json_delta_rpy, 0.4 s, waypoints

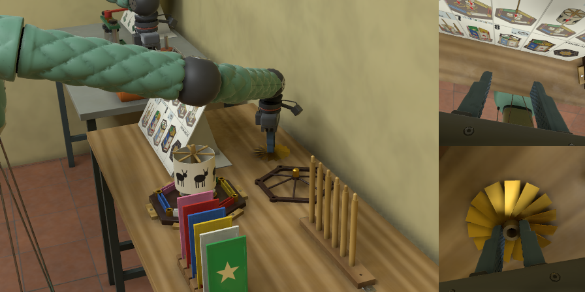R 925 56 23, 0 0 -100, -49 -87 0, 21. L 607 225 272, 0 0 -100, 0 -100 0, 50. Base. Camera 192 -1670 920, 28 86 -43, 94 -33 -4

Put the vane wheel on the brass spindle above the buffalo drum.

{"right": {"position": {"x": -5.1, "y": -12.4, "z": 41.0}, "rotation": {"roll": 0.0, "pitch": -0.1, "yaw": 0.0}, "grip": 0.00}, "left": {"position": {"x": 0.2, "y": 0.0, "z": -0.1}, "rotation": {"roll": 0.1, "pitch": 0.0, "yaw": 0.0}}}
